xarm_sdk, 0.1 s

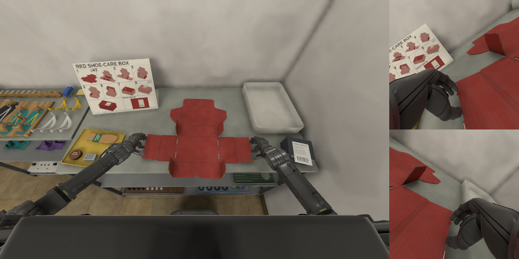R 470 -305 37, 23 14 -96, 97 -14 21, 30, tips 6 18 104, 18 61 105, 4 61 105, -11 61 102, -23 63 92. L 492 272 38, 21 -15 -96, -98 -5 -21, 30, tips 6 -18 104, 18 -61 105, 3 -61 106, -10 -61 102, -23 -63 92. Base. Head 0 56. Camera 124 0 713, 56 0 -83, 0 -100 0
right.set_servo_cartesian([469.8, -304.5, 37.1, 167.8, -9.5, 83.8])
right.set_gripper_position(313)
right.move_thumb(5.9, 18.4, 103.9)
right.move_index(17.9, 60.9, 105.1)
right.move_middle(3.9, 60.5, 104.9)
right.move_ring(-10.6, 60.8, 101.8)
right.move_little(-23.3, 62.7, 92.1)
left.set_servo_cartesian([492.4, 271.6, 37.6, -167.8, -9.3, -89.0])
left.set_gripper_position(315)
left.move_thumb(6.2, -18.3, 103.6)
left.move_index(17.6, -61.0, 105.3)
left.move_middle(3.5, -60.5, 105.7)
left.move_ring(-10.4, -60.9, 102.4)
left.move_little(-23.0, -62.9, 91.5)
base.move(0.0, 0.0, 0.0)
head.move(0.0, 56.0)

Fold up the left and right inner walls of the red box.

right.set_servo_cartesian([469.7, -275.8, 75.6, 167.6, -12.0, 84.4])
right.set_gripper_position(317)
right.move_thumb(14.9, 17.4, 103.9)
right.move_index(17.8, 61.0, 105.0)
right.move_middle(4.3, 60.6, 104.8)
right.move_little(-23.3, 62.5, 92.1)
left.set_servo_cartesian([490.2, 243.1, 75.1, -167.4, -11.9, -89.6])
left.set_gripper_position(325)
left.move_thumb(15.2, -17.3, 104.6)
left.move_index(17.6, -61.1, 105.3)
left.move_middle(3.5, -60.4, 105.7)
left.move_ring(-10.4, -60.8, 102.4)
left.move_little(-22.9, -63.0, 91.5)
head.move(0.1, 55.9)
